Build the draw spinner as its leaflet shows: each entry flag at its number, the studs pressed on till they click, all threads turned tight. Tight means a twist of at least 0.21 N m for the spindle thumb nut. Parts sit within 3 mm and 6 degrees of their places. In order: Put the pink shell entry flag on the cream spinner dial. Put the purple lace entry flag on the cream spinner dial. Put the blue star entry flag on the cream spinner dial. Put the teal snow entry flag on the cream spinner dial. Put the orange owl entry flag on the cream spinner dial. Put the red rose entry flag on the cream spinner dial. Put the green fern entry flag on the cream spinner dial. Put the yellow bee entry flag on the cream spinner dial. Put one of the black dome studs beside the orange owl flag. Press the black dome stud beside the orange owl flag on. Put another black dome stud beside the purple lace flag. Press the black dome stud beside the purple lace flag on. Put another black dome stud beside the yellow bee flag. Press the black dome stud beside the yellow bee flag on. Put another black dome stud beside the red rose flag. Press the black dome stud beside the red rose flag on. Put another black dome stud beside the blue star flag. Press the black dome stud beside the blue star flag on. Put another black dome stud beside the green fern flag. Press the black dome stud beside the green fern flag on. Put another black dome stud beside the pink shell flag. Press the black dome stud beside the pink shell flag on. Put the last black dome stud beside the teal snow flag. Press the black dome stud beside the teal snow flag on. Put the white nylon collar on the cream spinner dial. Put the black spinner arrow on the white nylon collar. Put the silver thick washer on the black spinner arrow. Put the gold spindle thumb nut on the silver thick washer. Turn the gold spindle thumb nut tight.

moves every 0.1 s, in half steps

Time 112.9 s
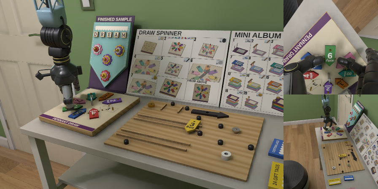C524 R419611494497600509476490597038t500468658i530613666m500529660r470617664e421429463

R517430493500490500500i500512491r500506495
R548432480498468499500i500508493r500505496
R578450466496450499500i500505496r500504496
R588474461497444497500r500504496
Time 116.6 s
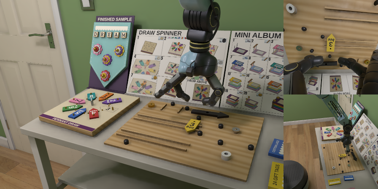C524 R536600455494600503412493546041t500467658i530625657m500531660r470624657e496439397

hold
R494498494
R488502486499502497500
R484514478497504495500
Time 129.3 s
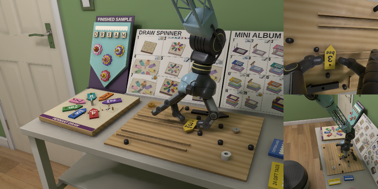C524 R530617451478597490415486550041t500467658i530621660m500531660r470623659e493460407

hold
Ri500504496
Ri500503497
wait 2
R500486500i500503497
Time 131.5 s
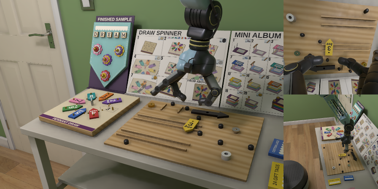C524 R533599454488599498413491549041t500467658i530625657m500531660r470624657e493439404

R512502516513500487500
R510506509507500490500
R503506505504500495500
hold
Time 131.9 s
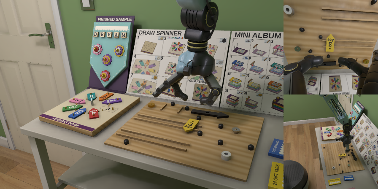C524 R534600456494600503413493548041t500467658i530625657m500531660r470624657e493437404

hold
hold
hold
hold
hold
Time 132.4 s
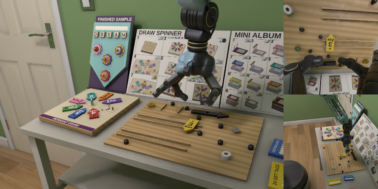C524 R534600456494600503413493548041t500467658i530625657m500531660r470624657e493437403

R494500492501502498500
R488502486499502496500
R483514480497502495500
R480532477496502494500
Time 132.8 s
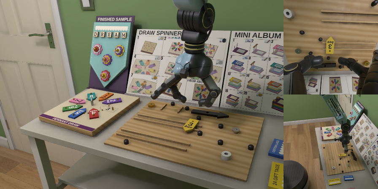C524 R532601453496600503413495549041t500467658i530625657m500531660r470624657e492435405

R487548483497502495500
R494552492
R497542497
R500526500
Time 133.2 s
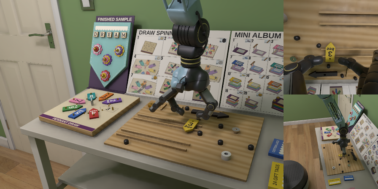C524 R530611451498600501414498550041t500467658i530625657m500531660r470624657e491441407

hold
R500502500
hold
R500500500498500499500
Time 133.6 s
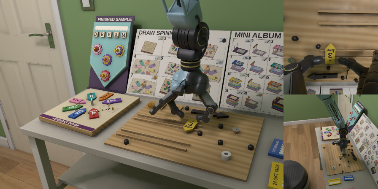C524 R530613451498600501414498550041t500467658i530625657m500531660r470624657e492443407

hold
hold
hold
R500508500
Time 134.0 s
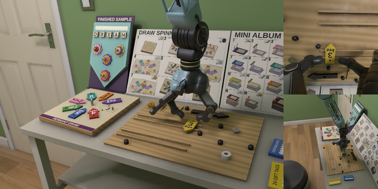C524 R530613451498600501414498550041t500467658i530625657m500531660r470624657e491443408

R499516502
R497522501
R498522499t500502500m500498500
R501518498m500499500
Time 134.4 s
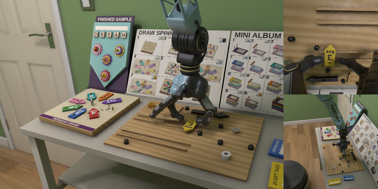C524 R530617451498600500414498550040t500467658i530625657m500531660r470624657e491447409

R500514500t500503499i500496504m500496498r500497503
Rt500502500i500500501m500498500r500501500
Ri500499501m500498500r500499500
Ri500501499m500500501r500501499
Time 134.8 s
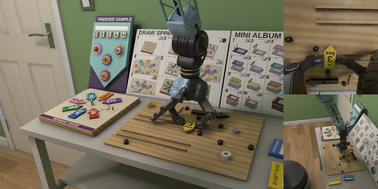C524 R530619451498600501414498550035t500469658i530623658m500528660r470623658e491449409

Rt500503500m500497500
Rt500504500m500495500
R500502500t500504500
Rt500504500m500495500
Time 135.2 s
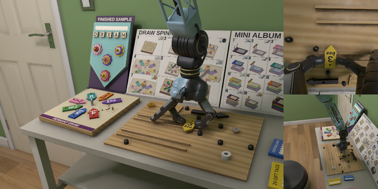C524 R530619451498600501414498550030t500472658i530623659m500525660r470622659e491449409

R500500500t500498500m500500501
Rt500500499i500501499m500497499r500501499
Rt500501499i500497503m500495498r500497503
Rt500502499i500493505m500496498r500494505
Rt500503499i500492506m500495499r500492506
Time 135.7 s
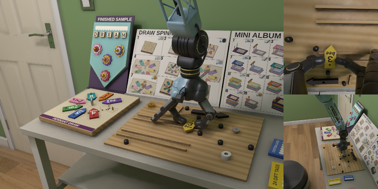C524 R530619451499600501414498550026t500472658i530619662m500522659r470619662e491449409

Ri500492506m500496499r500493505
Ri500492505r500493505
Ri500492505r500493505
Ri500493505r500493505
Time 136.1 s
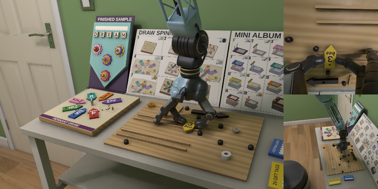C524 R530619451498600501414498550026t500472658i530610668m500522660r470610668e491449409

Rt500504499i500492505r500495503
R500500500
Ri500497501
R500496500i500497501r500498501
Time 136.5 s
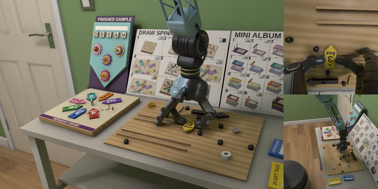C524 R530619451498600501413498550026t500473658i530604672m500522660r470605671e492448409

R500490500i500497501
R500482500
R500474500i500498501m500495498r500498501
R487456506500508500500e488456511
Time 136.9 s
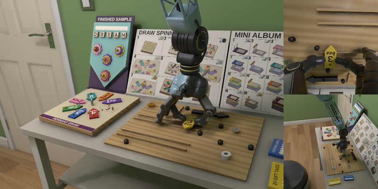C524 R530615451499600501414498550026t500473658i530601673m500522660r470603672e491445409

R469440517502520501500e476434522
R439444533502538501500r500498501
R411462549501556503500
R394482556499566502500
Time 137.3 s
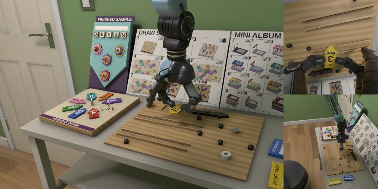C524 R518604457499600503430497572026t500473658i530600674m500522660r470602673e483432417

R389492559501568503500
R389496559501568503500
R389500557501568503500
R389500559501568503500
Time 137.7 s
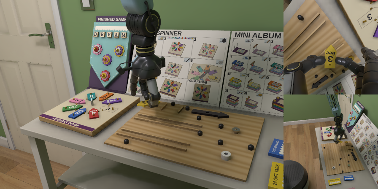C524 R494603469499600504475496597026t500473658i530600674m500522660r470601673e466426435

R389500559501568503500
R387502558502568501500
R387506556502568501500
R401516552500560500500
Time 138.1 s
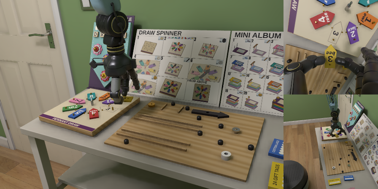C524 R470604482501600505527494596026t500473658i530600674m500522660r470601674e446424450

R419528541500550500500
R447532529502534501500
R472530514502516501500
R491520503500504500500
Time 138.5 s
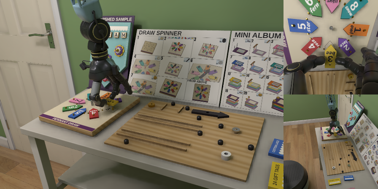C524 R458610488503600505552494585026t500473658i530600674m500522660r470601674e433430458

hold
hold
hold
R502500501503502499500
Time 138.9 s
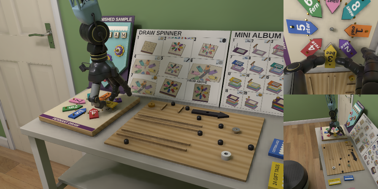C524 R457611488503600505552494585026t500473658i530600674m500522660r470601674e433431459

hold
R500500500500500500500
hold
hold
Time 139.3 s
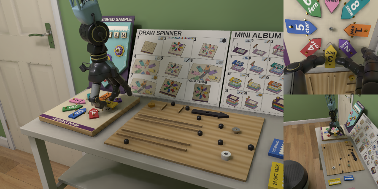C524 R457611488503600505552494585026t500473658i530600674m500522660r470601674e433431459

R498502499501500498500
R497504497503498497500
R499506497
R501508498
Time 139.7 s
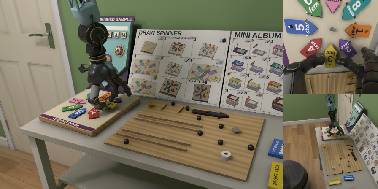C524 R457612488505600507551492585026t500473658i530600674m500522660r470601674e434431458

R500510500
R500510500
R500506500
hold
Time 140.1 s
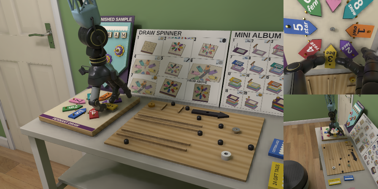C524 R457614488505600507551492585026t500473658i530600674m500522660r470601674e434433459

hold
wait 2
R500502500t500502499m500497499
R500506500t500500501m500499500
R500506500t500499500m500501500
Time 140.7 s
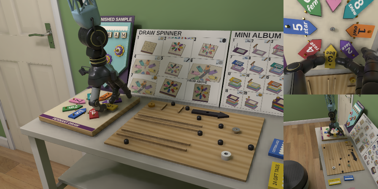C524 R457615488505600507551492585026t500473658i530600674m500522660r470601674e434434459

R500504500
R500500500t500498500i500502499m500502500r500502499
R500494500t500503500i500525483m500498500r500524483
R500482500t500502500m500499500
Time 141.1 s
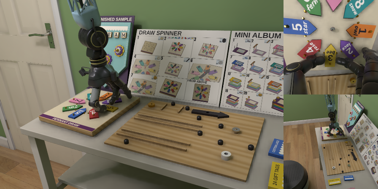C524 R457615488505600507551492585028t500472658i530607670m500523660r470607670e434434459

R505470497t500504499i500515490m500496499r500514490
R526456492500492500500t500502500i500506495m500499500r500506495
R554450482500480500500t500500499
R589462472499468502500t500502499i500499500m500497499r500500499
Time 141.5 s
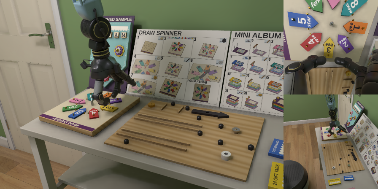C524 R462606486505600507545491589022t500475658i530624658m500521660r470624658e438426455

R612478465497460501500t500501500i500501499m500499500r500501499e584492447
R624492462498456499500i500501499r500501499e590506443
R624498462500454500500t500502500i500498502m500497499r500498502e594514436
R626500461500456500500t500500501i500501500m500500501r500499500
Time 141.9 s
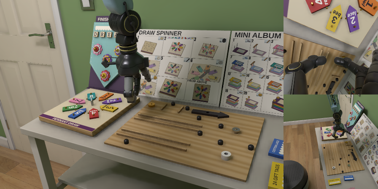C524 R484603480502600507519493598020t500476658i530624657m500520660r470625657e457426443

R628500461500456500500t500502500r500500499
R625500463500456500500t500501500m500502501r500502498
R624500462500456500500m500501500
R624504460500456500500
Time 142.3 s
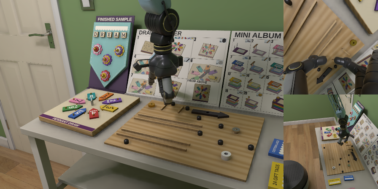C524 R515603471499600507481493598019t500477658i530624658m500520660r470625656e476433427

R620512461500458500500
R603528468500464500500
R579540477501472498500
R546542488501484498500
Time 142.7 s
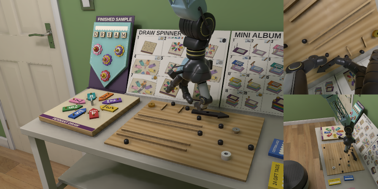C524 R537609465496600506455493589019t500477658i530624658m500520660r470625657e488446415

R518534495501494498500
R502518501
hold
R500500500
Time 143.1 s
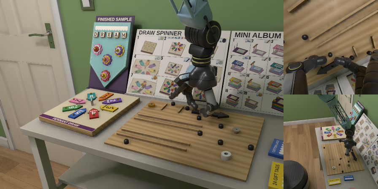C524 R540613464497600506452493587019t500477658i530624658m500520660r470625657e489452414

R500500500500500500500
hold
hold
hold
R499510502
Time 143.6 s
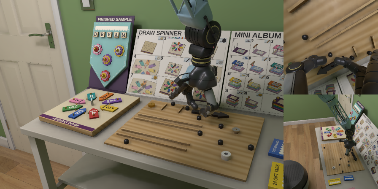C524 R540613464496600506452493587019t500477658i530624658m500520660r470625657e489452414

R499520502
R499524502
R499520502t500502500m500498500
R498516499t500501499i500500499m500498499r500499501
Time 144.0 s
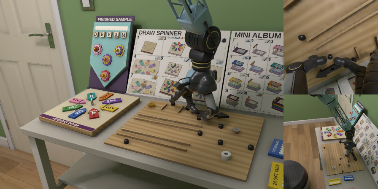C524 R540617464496600506452493587019t500477658i530624658m500520660r470625657e489457414

R500510500t500502499i500498502m500497498r500495504
Rt500499500i500501499m500499500r500500501
Rt500501500i500502498m500498500r500498502
Ri500504497m500500501r500502498
